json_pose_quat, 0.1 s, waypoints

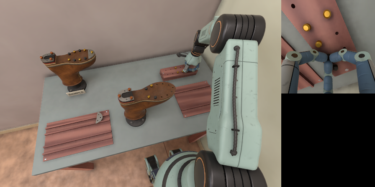R 536 -257 40, 0 1 -100, 50 -87 -1, 6, tips 0 -10 132, 10 6 132, -9 6 132. Base. Head -14 60. Camera 38 194 746, 49 -12 -86, -24 -97 0
{"arm": {"position": [0.536, -0.257, 0.040], "rotation": [0.004, -0.966, -0.257, -0.001], "gripper": 0.006, "thumb": [0.000, -0.010, 0.132], "index": [0.010, 0.006, 0.132], "middle": [-0.009, 0.006, 0.132]}, "base": [0.000, 0.000, 0.000], "head": [-0.246, 1.043]}

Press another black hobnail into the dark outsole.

{"arm": {"position": [0.529, -0.245, 0.070], "rotation": [0.003, -0.965, -0.262, -0.002], "gripper": 0.020, "thumb": [0.000, 0.012, 0.110], "index": [-0.019, -0.011, 0.096], "middle": [0.019, -0.011, 0.097]}, "head": [-0.251, 1.040]}
